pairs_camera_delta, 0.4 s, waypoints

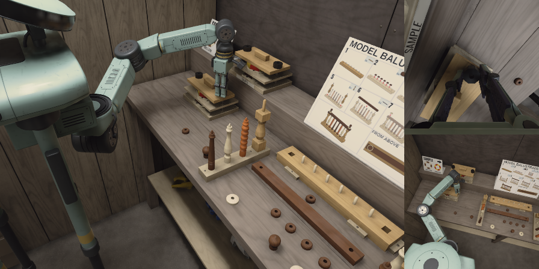R 84 -182 1295, 0 79 61, -44 55 -71, 32. Base. Camera 763, 0 -79 -61

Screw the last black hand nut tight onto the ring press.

position x=+0 y=+0 z=+0 rotation rx=-0.2 ry=+41.9 rz=+32.7 grip=-32 | base forward=-1 left=+0 turn_left=+0.0
